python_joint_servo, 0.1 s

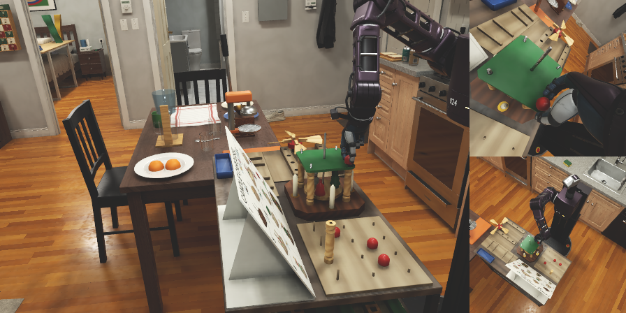R joints 126 -4 -144 108 123 -56 173, 409 -26 166, 3 25 -97, -10 -96 -26, 34, tips 13 16 104, 20 63 105, 5 62 105, -8 34 55, -18 33 50. Torso joints 756. Base. Camera 800 914 617, -6 -91 -40, -99 9 -5
arm.servo_j([2.203, -0.073, -2.510, 1.893, 2.139, -0.977, 3.019])
arm.gripper.move(0.034)
arm.move_thumb(0.013, 0.016, 0.104)
arm.move_index(0.020, 0.063, 0.105)
arm.move_middle(0.005, 0.062, 0.105)
arm.move_ring(-0.008, 0.034, 0.055)
arm.move_little(-0.018, 0.033, 0.050)
torso.move(0.756)
base.move(0.000, 0.000, 0.000)

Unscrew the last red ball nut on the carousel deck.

arm.servo_j([2.202, -0.073, -2.510, 1.894, 2.139, -0.977, 3.018])
arm.gripper.move(0.025)
arm.move_thumb(0.013, 0.021, 0.104)
arm.move_index(0.020, 0.059, 0.105)
arm.move_middle(0.005, 0.058, 0.105)
arm.move_little(-0.017, 0.033, 0.049)
